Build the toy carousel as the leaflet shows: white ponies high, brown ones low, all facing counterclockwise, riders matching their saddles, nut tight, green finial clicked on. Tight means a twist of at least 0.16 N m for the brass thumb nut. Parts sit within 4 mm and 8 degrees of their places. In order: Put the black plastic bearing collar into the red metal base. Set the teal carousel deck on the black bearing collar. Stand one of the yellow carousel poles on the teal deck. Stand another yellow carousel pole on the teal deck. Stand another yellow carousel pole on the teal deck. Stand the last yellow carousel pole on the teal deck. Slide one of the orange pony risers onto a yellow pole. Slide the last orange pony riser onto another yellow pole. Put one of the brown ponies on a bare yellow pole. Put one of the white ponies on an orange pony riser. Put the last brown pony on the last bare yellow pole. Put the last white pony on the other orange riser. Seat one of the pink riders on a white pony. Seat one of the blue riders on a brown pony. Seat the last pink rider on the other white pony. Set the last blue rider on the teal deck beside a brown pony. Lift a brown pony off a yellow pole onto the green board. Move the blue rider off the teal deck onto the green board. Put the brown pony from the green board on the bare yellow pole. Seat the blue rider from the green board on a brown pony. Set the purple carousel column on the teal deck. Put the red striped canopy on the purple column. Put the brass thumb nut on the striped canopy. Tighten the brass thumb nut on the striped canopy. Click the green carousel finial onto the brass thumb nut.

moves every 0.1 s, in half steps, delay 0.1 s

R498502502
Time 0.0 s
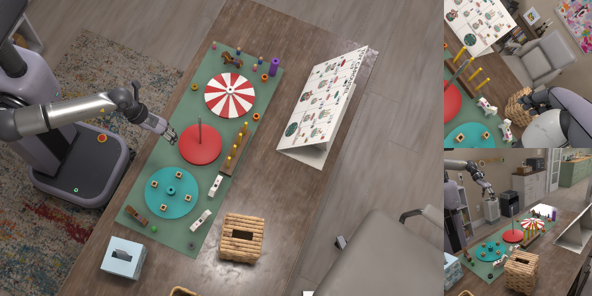C569 R463830388500600500594500466081t513490603i518589604m503590605r489590602e370783371

Rm500499500
Ri498500500m500484499r500491501
Ri496500500m500463488r500464495
Ri496500500m501453468r502446473
Ri497500500m502464463r502456456
Rm502483472r502479460
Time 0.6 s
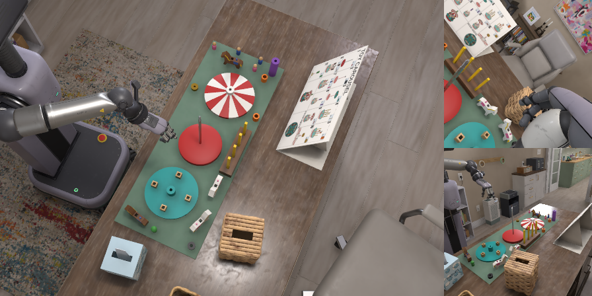C569 R463830388500600500594500466065t513490603i514589604m504546585r490544588e370783371

hold
Rm500498494
Rm500500496r500500497
R500498502
R500486502e500482502
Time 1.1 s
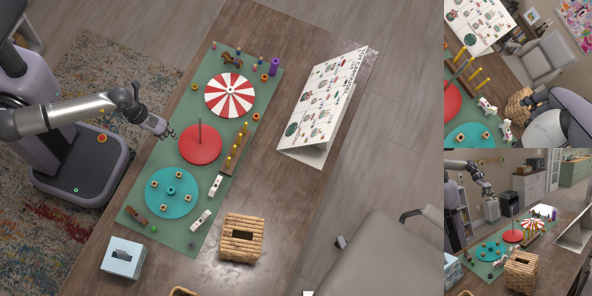C569 R463830388500600500594500466061t513489603i513589604m505536563r491534556e370783371

R500468502e500464502
R500448504e500448502
R500434504e498442502
R500434504e498442502
R498438502e498442502
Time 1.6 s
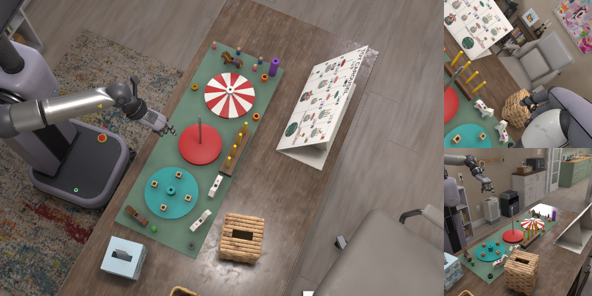C569 R463821388500600500594500466061t513489603i513589604m505537563r491534556e370776371

R498446502e498442502
R498444502e498442500
R500446502e500442500
R500448502e500442500
R500458502e500442500
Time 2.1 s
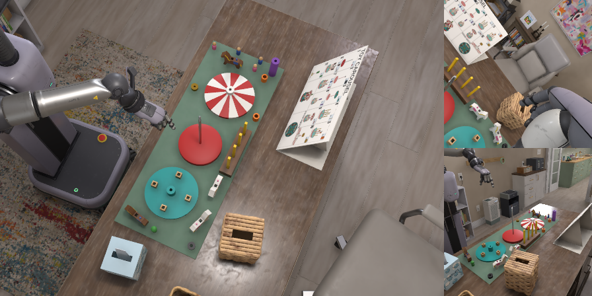C569 R463809388500600500594500466061t513489603i513589604m505537563r491534556e370765371

R500472502e500458500
hold
hold
hold
hold
B501500502
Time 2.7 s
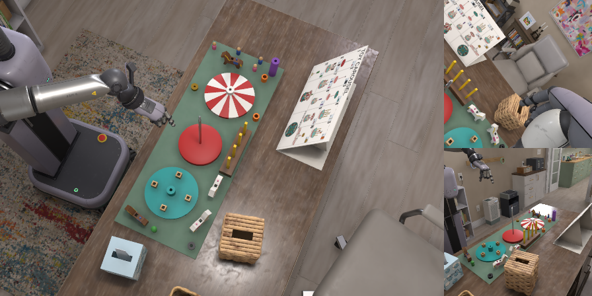C569 R464805388500600500594500466061t513489603i513589604m505537563r491534556e370758371

B505500512
B513500527
B520501543
B527501556
B531502567
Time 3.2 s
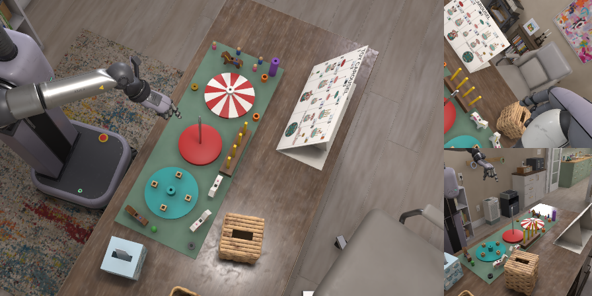C569 R470804395501600500596500472061t513489603i513589604m505537563r491534556e379758372

B534502573
B534503575
R498502504 B534502573
B531502567
B526501557
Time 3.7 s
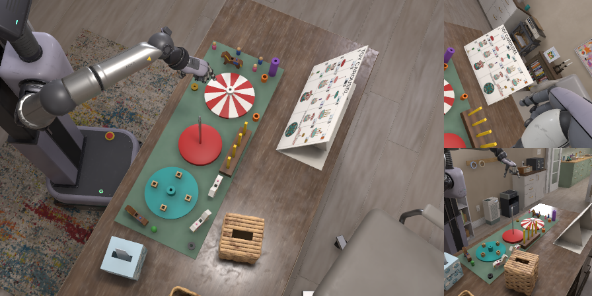C569 R495805426500600500600500497061t513489603i513589604m505537563r491534556e411758381

B520501543
B513501528
hold
hold
hold
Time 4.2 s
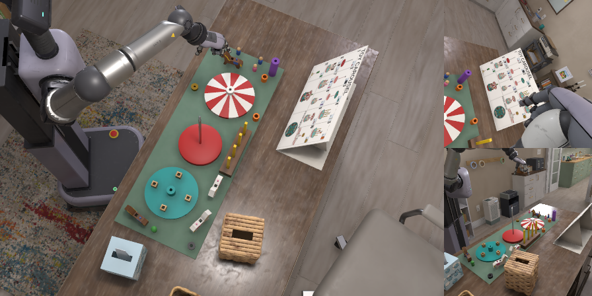C569 R504805446500600500599500511061t513489603i513589604m505537563r491534556e427758389

hold
hold
hold
hold
hold
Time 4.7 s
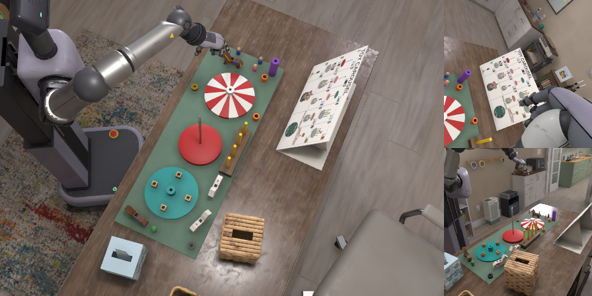C569 R504805445500600500599500510061t513489603i513589604m505537563r491534556e427758389

hold
hold
R498504498t500501500
R495518478502508500500t500509501i500492501
R493536451504516500500t500512501i500489501
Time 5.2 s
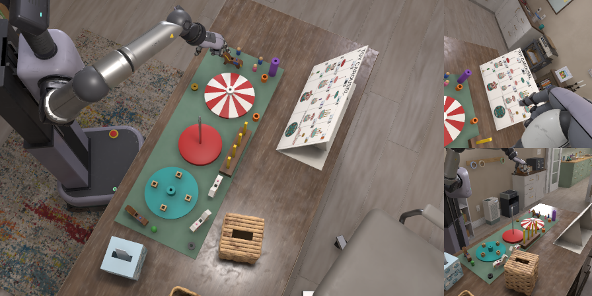C569 R503805445500600500599500510060t513490603i513589604m505537563r491534556e427758389

R489560417508526500500t500515501i500487501
R484578391510532499500t500505501i500495501
R481592373510536499500t501519500i501481500m500500498r500500498e462500432
R480600361510540499500t500504500i500496500m500499500r501500500e462504430
R478606356512540499500t500501499m500500501
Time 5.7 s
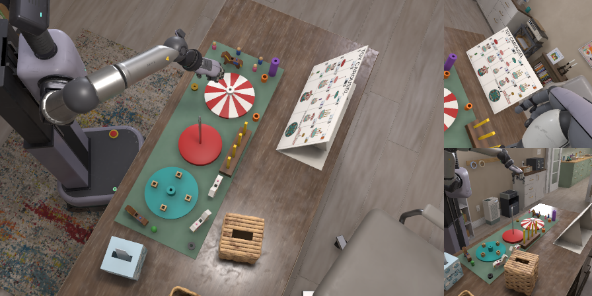C569 R502817427501600506600499492030t513510605i513568606m505537562r491534555e422757380

R479608354512540499500t499496499i499505499m500500501r500500501
R477608354512540499500
R477608354510540497500e479512455
R477608354510542497500e485518453
R479608354510542497500e493528448
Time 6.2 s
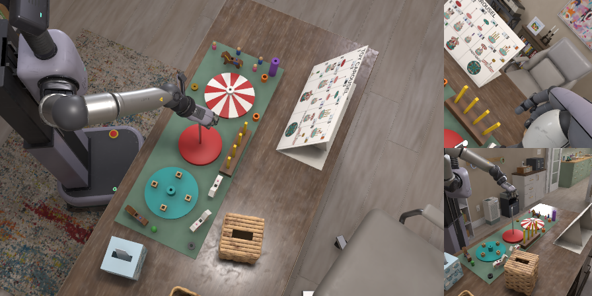C569 R498838398505599513594500465033t512508604i513571605m505537563r492534555e417759369

R479608352510542495500e496538438
R479608352508540494500e494554426
R477610354508540494500
R477610354508540492500
R477608354508540492500
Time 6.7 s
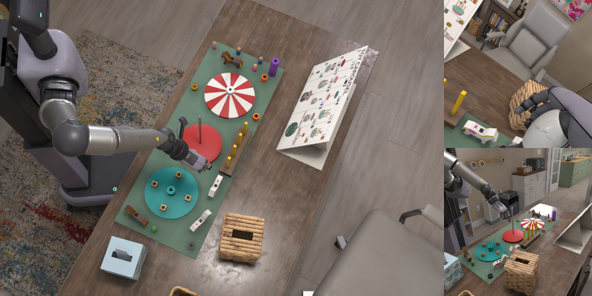C569 R495858369513598518581501441033t512508604i513571605m505537563r492534555e416768356

R479608354506540492500
R478608356506540492500
R478610356507542490500
R478610356505542490500
R478612358505542490500
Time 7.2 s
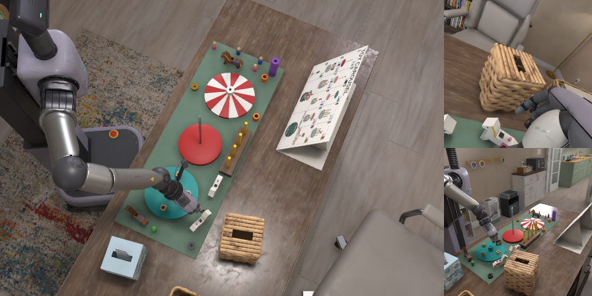C569 R491879341523595519562501421033t512508604i513571605m505537563r492534555e412787340

R480612367505540490500
R483610381505538490500
R487598407503532490500
R488584433500524492500
R491570455500516496500e432658504
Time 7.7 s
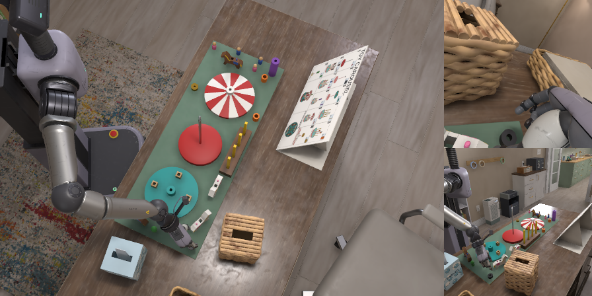C569 R488900317533593516541501409033t512508604i513571605m505537563r492534555e405813331

R497548476500510498500
hold
hold
R502504500
hold
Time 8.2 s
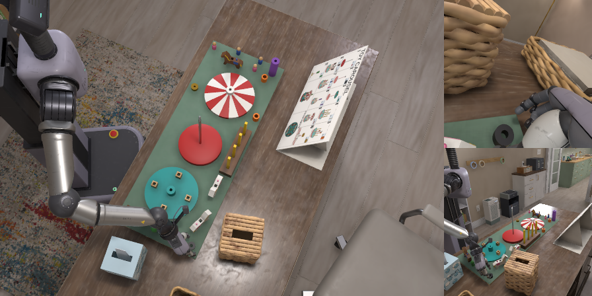C569 R487907313535593514535501407033t512508604i513571605m505537563r492534555e396834332

hold
R500512500498500498500t500506500i500494500
R500522502
R500530502
R502530502t500504500i500495500
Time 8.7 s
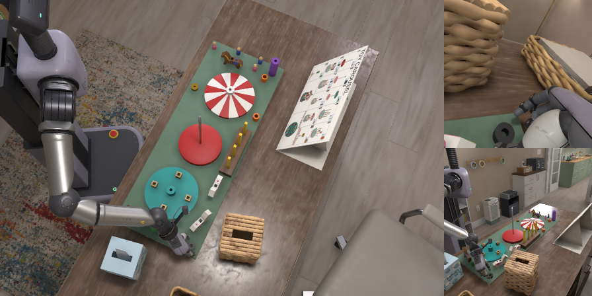C569 R487909312535593513535500406026t512512604i513566605m505537563r492534555e395836332

R502526502t500504500i500495500
R502518502
R500512502t500504500i500496500
Rt500504500i500496500
Ri500496500
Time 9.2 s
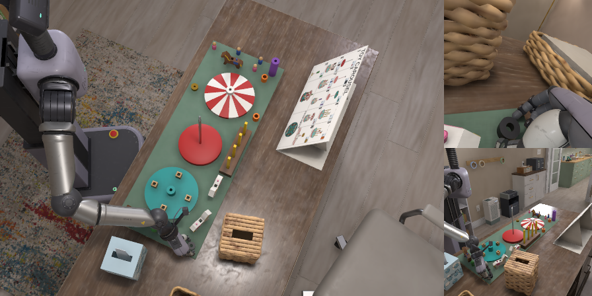C569 R487913313536593513535500406018t513517604i513560605m505537562r492534555e395840334

Rt500504500i500496500
Rt500504500i500496500
Rt500502500i500498500
R502502500t500504499i500497499
Rt500508498i501493498m500500498r500500498
Rt501511497i502490497m500500497
Rt500507499i501494499r500500497
Rt500503499i500497499m500500497
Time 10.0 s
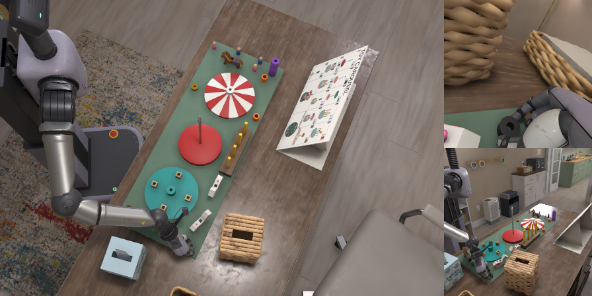C569 R487913313536593513535500406013t513521604i513556605m505537561r492534554e395841334

Rm500500497r500500498
Ri500496499r500500498
Rm500500498r500501498
hold
hold
hold
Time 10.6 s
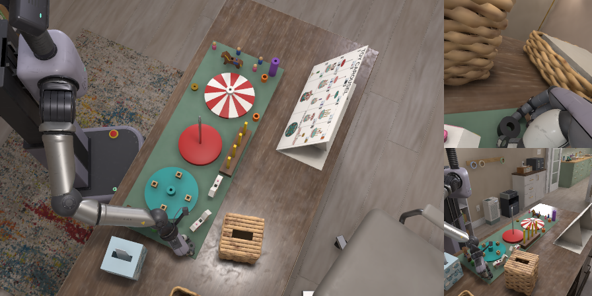C569 R487913313536593513535500406014t513520604i513557605m505537556r492535550e395841334

hold
R500502502
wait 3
R502476504500498500500
R501448510500494500500
R502430526500482500500e498408474
R505428548500468500500e487424479
R510430567500456502500e473458488
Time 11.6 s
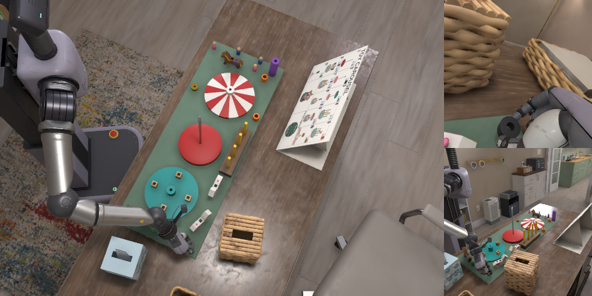C569 R487905314535592514540499408014t513520604i513557605m505537556r492535550e395834332

R513422587500442502500
R514412603500430500500t501505499i501495499
R511404617500422500500
R513402627500418498500t501506499i501494499m500500499r500501499
R512402633500416500500t500507499i501493499m500501498r500501498
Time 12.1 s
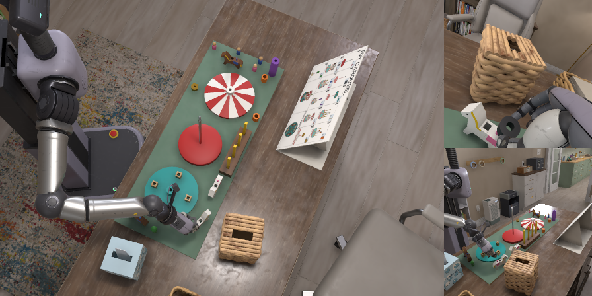C569 R489889333525593528573500432014t513520604i513557605m505537556r492535550e389829330

R514404635500416500500t500508499i501492498
R514406637500416500500t500509499i501491498m500501498r500501498
R514406637500416500500t501510498i501490497
R514406639502414500500
R514404639502416500500t501512497i501489497m500500499r500500499
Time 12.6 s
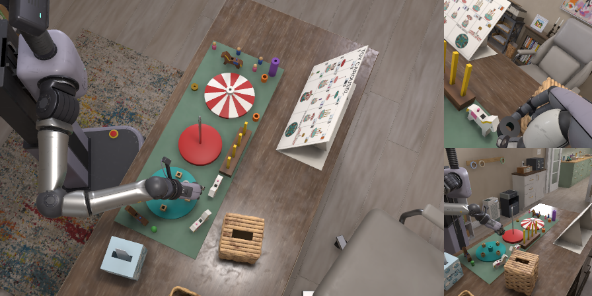C569 R491870359507593536598500482014t513521604i513556605m505538554r492536548e391824330

R514404639502416500500
R514404639500416500500
R514406639500416500500
R514408641500416500500
R514416637500416500500t501510498i502490498
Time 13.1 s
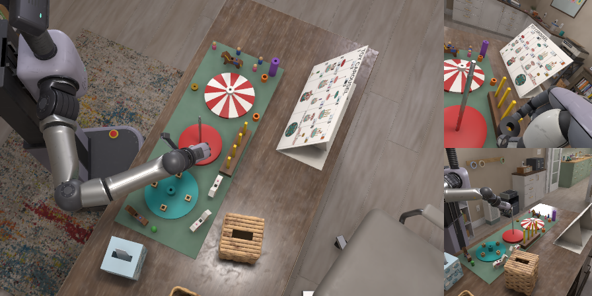C569 R493852386486593534593500538013t513521604i512556605m506538553r492536547e407812332

R512428633502420500500t501511497i502489497
R509462613502434500500t500510498i501490498
R505494590502452500500t500506499i501493499
R501510556502472500500t500504499i501495499m500500501r500500501
Rm500499502r500499502
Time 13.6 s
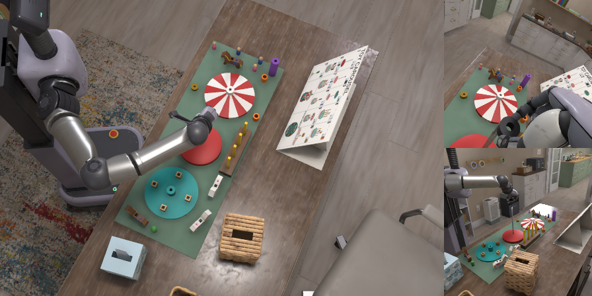C569 R494842408472593524566501575014t513521604i513556605m506538553r492536547e426799343

R499506512t500505499
Rm500499502r500499502
hold
hold
R498504502
R498506502
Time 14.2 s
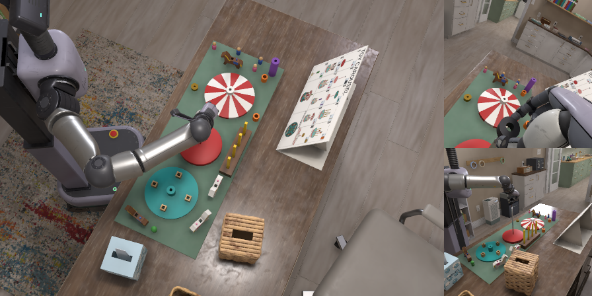C569 R494843410471593524563500577014t512520604i513556605m506537555r492535549e429799345

R498510502
R498512504
R498514504
R498514504
R498518502
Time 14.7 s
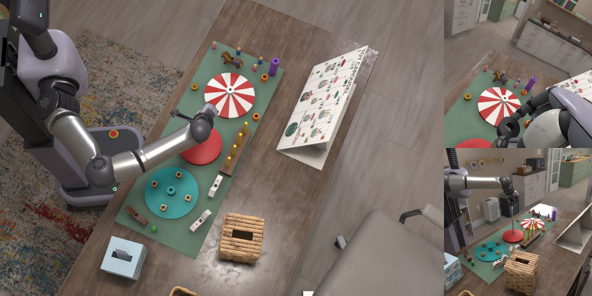C569 R494844410471593524564500577014t512520604i513556605m506537556r492535549e429799345

R498522502
R498532502
R500540502
R500550502
R500558502
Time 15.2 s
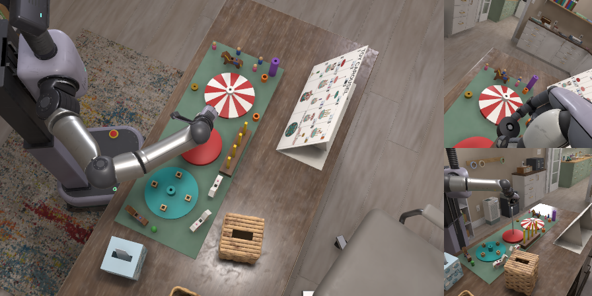C569 R494849410471593524563500577014t512520604i513556605m506537556r492535549e430801345

R498568502
R498578502t502506499i500495499
R498586502
R498592502
R498598502
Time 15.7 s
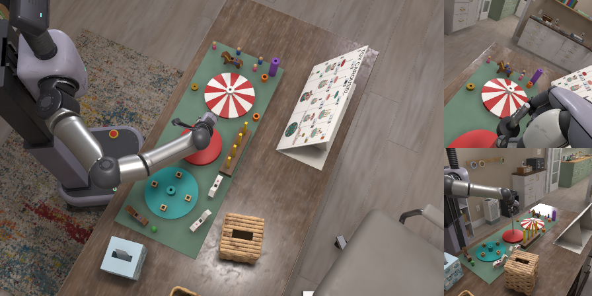C569 R494862410471593524563500577014t513520604i513556605m506537556r492535549e432804345

R498600500
R500602502
R498602502t500505499
R498600502
R498594502
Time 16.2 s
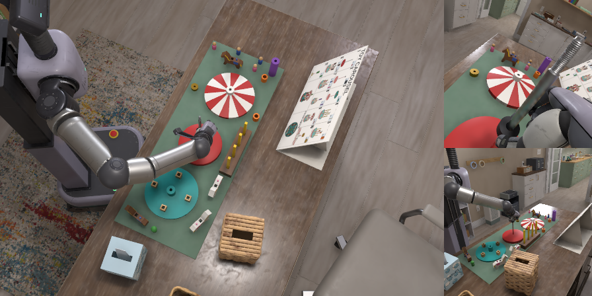C569 R494881410471593524563500577014t514520604i513556605m506537556r492535549e436811348

R500586502
R500578502
R500568502
R498560500
R498550502
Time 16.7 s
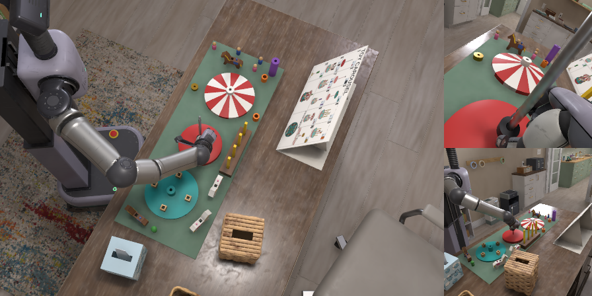C569 R494898410471593524563500577014t513520604i513556605m506537556r492535549e439820351

R498542500
R498532502t499505499
R500524502
hold
hold
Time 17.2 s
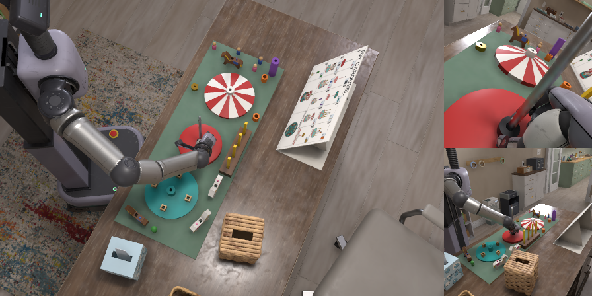C569 R494905410471593524563500577014t513520604i513556605m506537556r492535549e440824353

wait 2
Rt500503500i500497500
Rt500499500i500499500
R500500500t500498500i500502500
R498494500t500497500i500503500
R500472498t500496500i500504500
